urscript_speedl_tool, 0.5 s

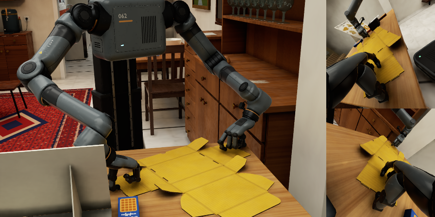R -132 587 1036, 7 100 4, 83 -8 55, 30, tips 17 14 108, 27 78 109, 6 44 75, -13 40 66. L 255 587 1291, -6 100 -4, 83 8 55, 30, tips 17 -14 108, 27 -78 110, 6 -44 75, -13 -40 67. Base. Camera 589, -1 30 95, 100 3 0

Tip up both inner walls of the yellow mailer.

speedl(in_tool([0.001, 0.011, 0.001, 0.00, 0.00, 0.00]), a=5) # right
rq_move(177) # right
set_thumb([0.000, 0.000, 0.000]) # right
set_index([0.000, 0.000, 0.000]) # right
set_middle([0.000, 0.000, 0.000]) # right
set_ring([0.000, 0.000, 0.000]) # right
speedl(in_tool([0.001, -0.010, 0.001, 0.00, 0.00, 0.00]), a=5) # left
rq_move(177) # left
set_thumb([0.000, 0.000, 0.000]) # left
set_index([0.000, 0.000, 0.000]) # left
set_middle([0.000, 0.000, 0.000]) # left
set_ring([0.000, 0.000, 0.000]) # left
set_base([0.000, 0.000, 0.000])
